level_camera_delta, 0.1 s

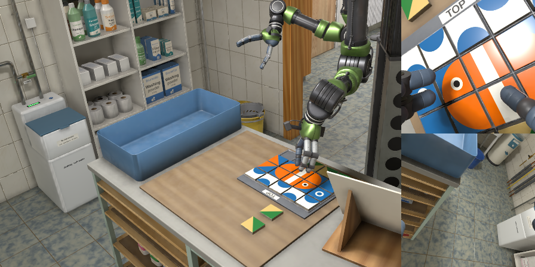R 160 619 1820, -80 50 -34, -60 -58 56, 126, tips 0 -75 146, 12 74 147, -12 74 147. L 233 745 1107, -30 89 -35, -8 35 93, 62, tips 0 40 139, 12 -39 140, -12 -39 140. Base. Camera 815, -5 48 88, 100 10 0

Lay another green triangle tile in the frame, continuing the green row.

R499500499500500500500t500500500i500500500m500500500 L455495453471554483499t500499500i500500500m500500500 B500500500
